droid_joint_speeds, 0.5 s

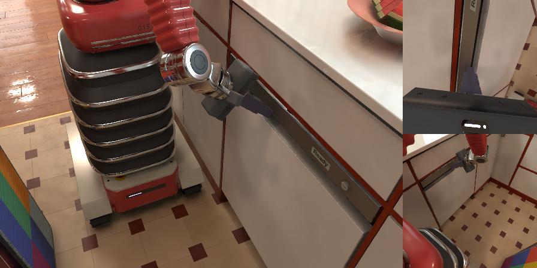R joints -7 56 92 69 54 -48, 616 276 715, -1 76 -65, 0 -65 -76, 0. Camera 1161 -127 1242, -68 29 -68, 39 92 0

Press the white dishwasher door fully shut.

[-0.03, 0.01, -0.01, 0.03, 0.00, 0.00, 1.00]
